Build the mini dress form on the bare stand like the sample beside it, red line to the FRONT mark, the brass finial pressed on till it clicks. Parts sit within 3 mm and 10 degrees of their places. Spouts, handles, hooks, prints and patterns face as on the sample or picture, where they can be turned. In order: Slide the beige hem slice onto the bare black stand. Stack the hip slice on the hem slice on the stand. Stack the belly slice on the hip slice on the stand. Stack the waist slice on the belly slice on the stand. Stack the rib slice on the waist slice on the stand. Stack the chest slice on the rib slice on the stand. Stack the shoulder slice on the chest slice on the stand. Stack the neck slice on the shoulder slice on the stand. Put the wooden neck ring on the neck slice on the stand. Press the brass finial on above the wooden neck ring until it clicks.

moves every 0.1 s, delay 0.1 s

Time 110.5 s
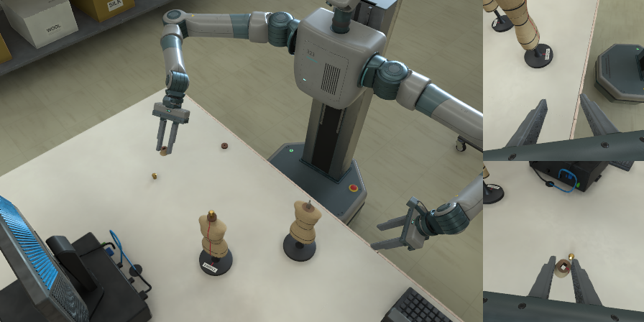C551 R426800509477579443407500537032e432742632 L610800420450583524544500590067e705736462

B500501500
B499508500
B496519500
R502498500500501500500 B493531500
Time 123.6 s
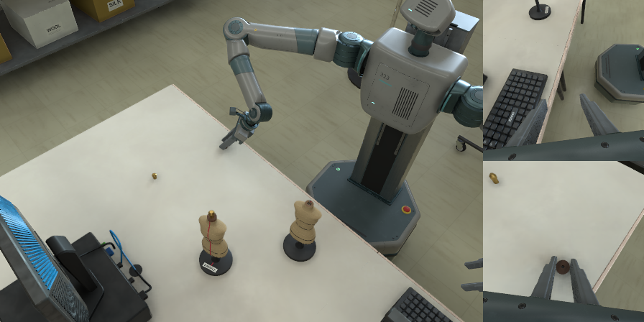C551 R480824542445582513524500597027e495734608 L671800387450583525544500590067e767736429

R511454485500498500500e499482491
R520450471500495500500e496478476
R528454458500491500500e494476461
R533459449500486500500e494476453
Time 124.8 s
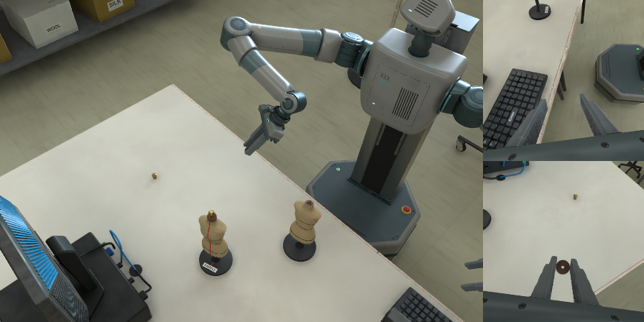C551 R508788500444582490481499598027e496712570 L671800387450583525544500590067e767736429

R539465443499481499500
R539465443499481500500
R539465443499481500500
R539465443499480500500e519477460
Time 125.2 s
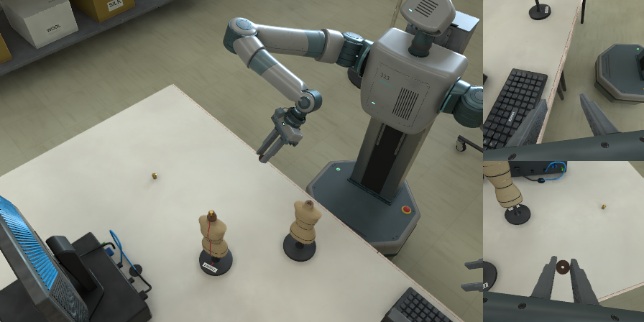C551 R520777481447582478462500592027e500704556 L672800387450583525544500590067e767736429

R539465443500480500500e520478461
R539465444500480500500e521479463
R539465444499481500500e521482464
R540466444499481499500e522483465
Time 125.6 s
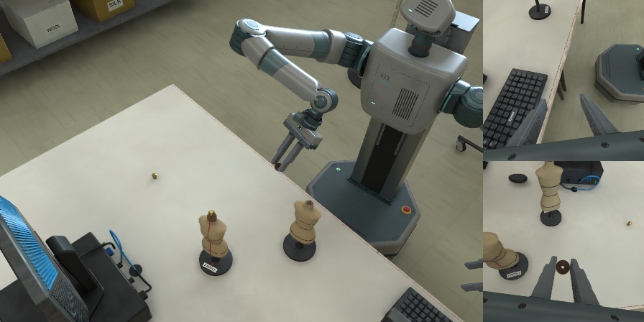C551 R535765461454582467440499580027e507697543 L672800387450583525544500590067e767736429

R540465444499481500500
R539465445499482500500
R538466447499485500500
R533470454499489499500
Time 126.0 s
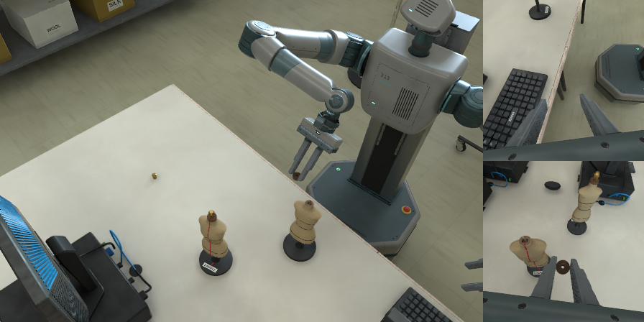C551 R546755445461582459427499569027e515692532 L672800387450583525544500590067e767736429

R527476463499493500500
R518483475499496500500
R510490487
hold
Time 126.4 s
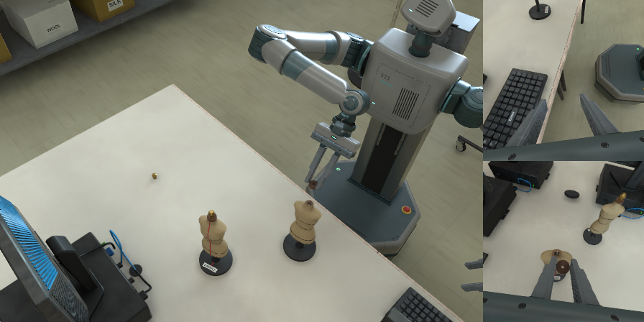C551 R554748433464582456422499563027e521689525 L672800387450583525544500590067e767736429

hold
hold
hold
hold
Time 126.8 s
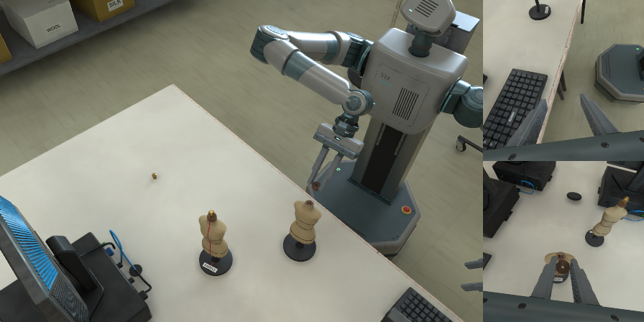C551 R555748432464582456422500562027e521689525 L672800387450583525544500590067e767736429

hold
hold
R499499503
Re501498501
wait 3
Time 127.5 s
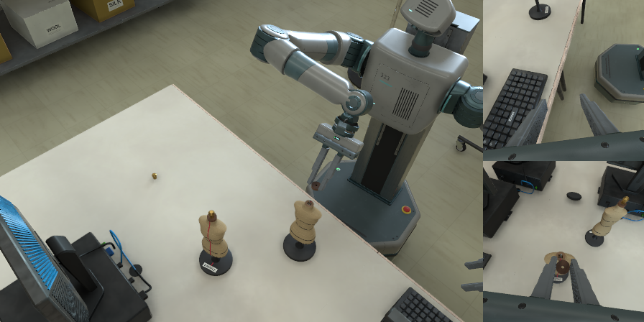C551 R555748432464582456422500562027e521689525 L672800387450583525544500590067e767736429

hold
R495501493
R490503484
R488505480
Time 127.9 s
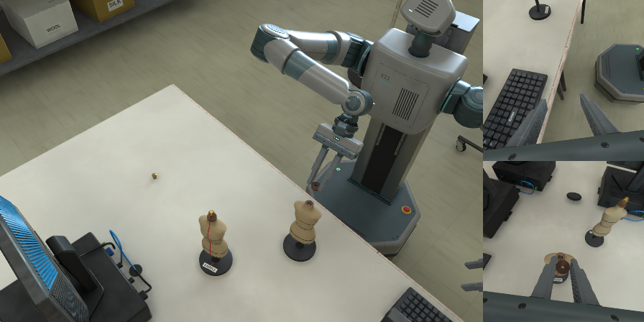C551 R553748429464582456422500562027e522689524 L672800387450583524544500590067e767736429

R489505482
R493507488
R496509493
R497511497
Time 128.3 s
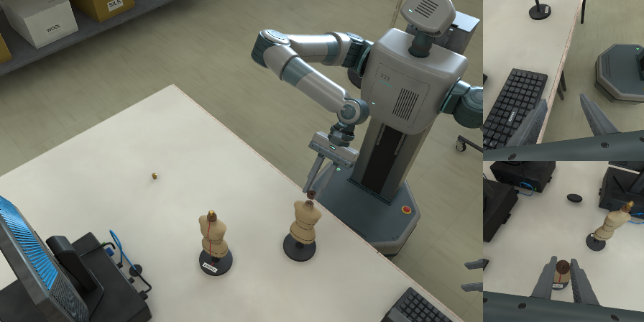C551 R551750425464582456422500562027e522692522 L671800387450583525544500590067e767736429

R498512500
R499513501
R500514502
R500514501
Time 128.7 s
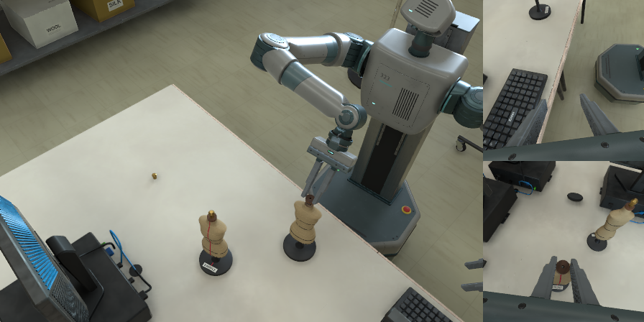C551 R550755424464582456422500562027e521695521 L672800387450583525544500590067e767736429

R500512502
R500508502
hold
hold
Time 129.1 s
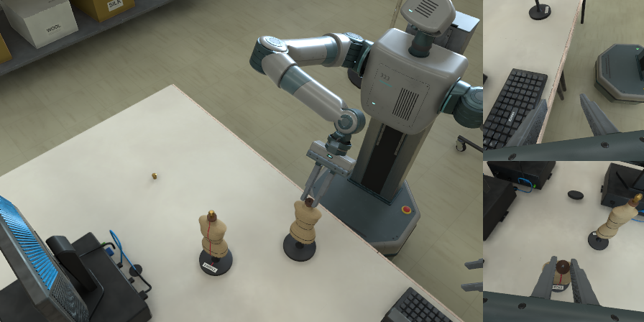C551 R550758424464582455422500562027e521696521 L672800387450583525544500590067e767736429

hold
R500500502500500500521
hold
hold
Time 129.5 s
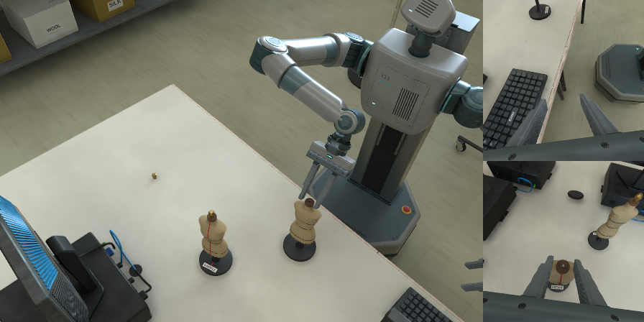C551 R550758424464582455422500562048e521697521 L672800387450583525544500590067e767736429

R500499501
R501497502
R505488507
R508478514500500500493
R504470525e498480517
R494470535e490480528
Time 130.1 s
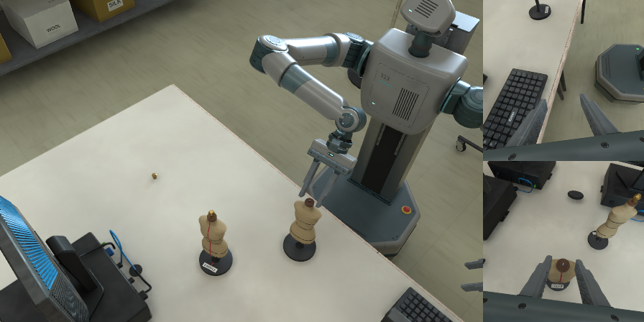C551 R552755427464582456422500562041e521693523 L671800387450583525544500590067e767736429

R476484540500501499500e480492537
R459502539500502499500e471506542
R447517537501503499500e468517543
R443524536501504500500e469521543
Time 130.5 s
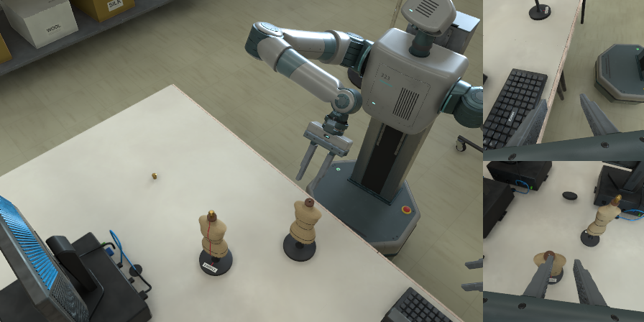C551 R544751438464582456422500563041e513693536 L672800387449583525544500590067e767736429

R442525536501505500500e471523543
R442526536501505500500e473524544
R441525536500505500500e475524546
R441526536500505499500e478524546
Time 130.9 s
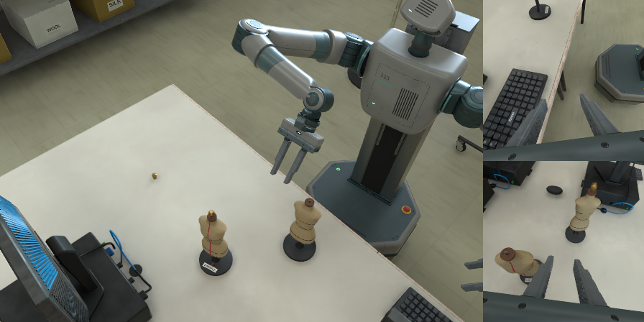C551 R523760450462583458426500567041e503700550 L672800387449583525544500590067e767736429

R441526536500505499500
R441525535501505499500
R441526536501505500500
R441525535501505500500e489522541
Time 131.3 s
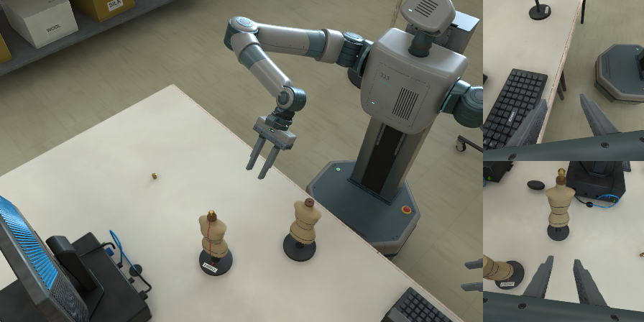C551 R504768461461583461430500571041e497708566 L671800387449583525544500590067e767736429

R441525536500505500500e491521542
R441525536500505500500e493520540
R441526536500505500500e494522539
R441526535500505500500e496520535
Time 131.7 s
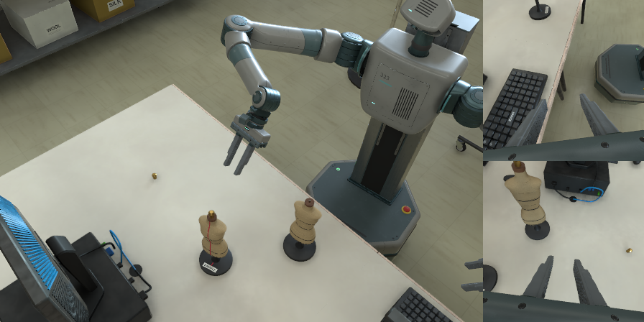C551 R485776471459584463434500575041e494714579 L672800387449583525544500590067e767736429

R442527536501505500500e498518532
R442525535500505500500
R442525536500505500500
R441525536500505500500
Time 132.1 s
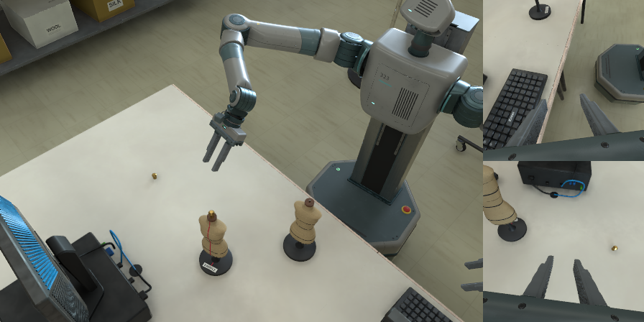C551 R468784481458584466437500578041e494720590 L671800387450583525544500590067e767737429

R441525536500505500500
R441525535500505500500e500514516
R442525535500505500500e500512512
R442526535500505500500e500512509
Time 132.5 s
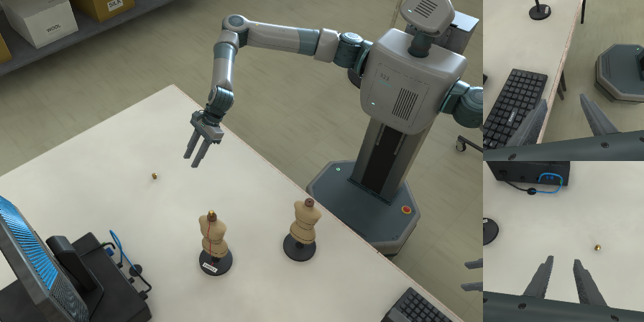C551 R449793492457584469442500581041e494725597 L671800387450583524544500590067e767736429

R442528533500505500500e500513505
R443532530500505500500e499513498
R447536521e497515487
R454540511500503500500e496519478
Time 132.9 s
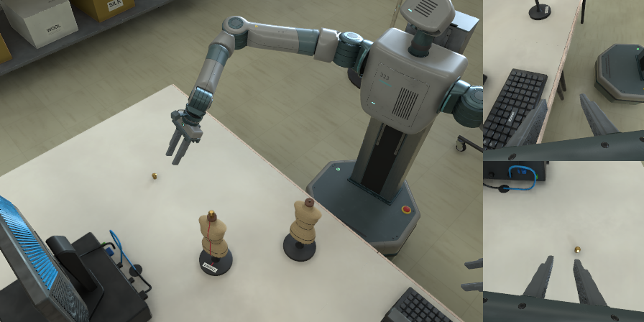C551 R428804502456585471446501584041e494730597 L671800387450583524544500590067e767736429

R465537503e496519475
R475530498
R487518497
hold
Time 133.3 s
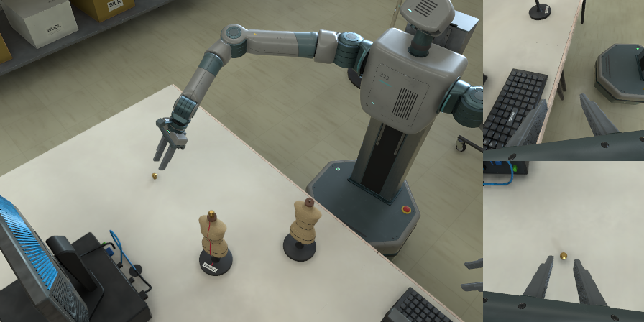C551 R419814503456585472448501585041e493735591 L671800387450583525544500590067e767736429

R499502500500500501500
hold
hold
R500499500
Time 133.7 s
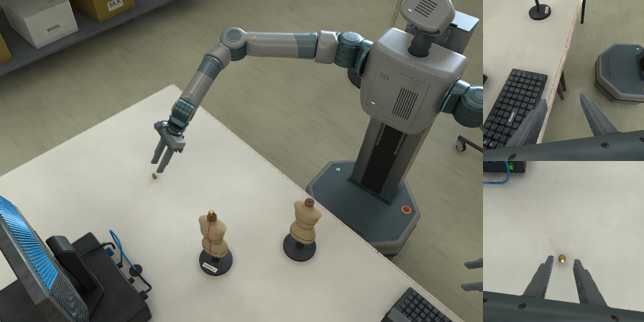C551 R418815502455585472448500585041e493735590 L671800387450583524544500590067e767736429

R498503499
R495510496
R492516494
R490520492
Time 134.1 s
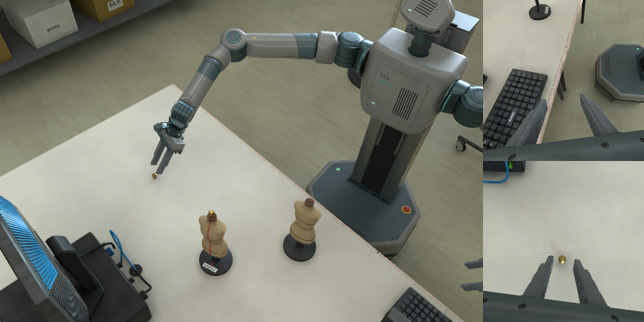C551 R417818501455585472448500585041e493737588 L671800387450583524544500590067e767736429

R490519493
R491517495
R493511496
hold
